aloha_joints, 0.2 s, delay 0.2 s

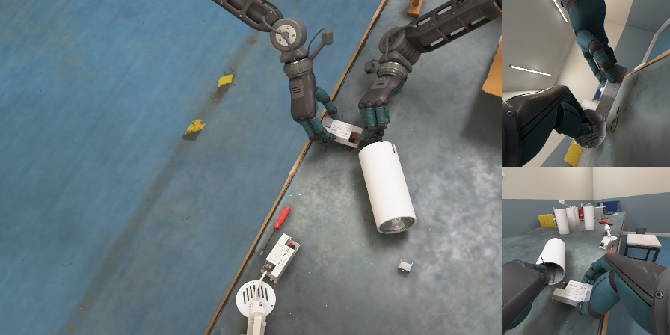R joints 49 5 -97 77 1 -39 119, 454 217 42, -3 61 -79, 100 9 3, 34, tips 14 22 124, 23 71 125, 6 71 125, -10 43 56. L joints 25 60 -90 103 -64 -73 100, 452 318 45, 72 38 -58, -69 34 -63, 0, tips 14 -40 125, 17 -49 125, 6 -45 66, -10 -42 58. Torso joints 409. Base. Camera 1242 498 1352, -42 -27 -87, -42 90 -8
[0.436, 1.039, -1.566, 1.801, -1.123, -1.273, 1.754, 0.00, 0.014, -0.040, 0.125, 0.017, -0.049, 0.125, 0.006, -0.045, 0.066, -0.010, -0.042, 0.058, 0.854, 0.086, -1.697, 1.350, 0.010, -0.685, 2.080, 0.35, 0.014, 0.022, 0.124, 0.023, 0.071, 0.125, 0.006, 0.071, 0.125, -0.010, 0.043, 0.056, 0.409, 0.000, 0.000, 0.000]

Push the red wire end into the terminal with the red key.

[0.494, 1.096, -1.509, 1.966, -0.749, -1.173, 1.499, 0.00, 0.015, -0.051, 0.122, 0.018, -0.042, 0.122, 0.006, -0.045, 0.066, -0.010, -0.042, 0.058, 0.780, 0.161, -1.692, 1.489, -0.286, -0.846, 2.187, 0.20, 0.018, 0.053, 0.114, 0.021, 0.054, 0.120, 0.005, 0.058, 0.120, -0.010, 0.043, 0.056, 0.408, 0.000, 0.000, 0.000]
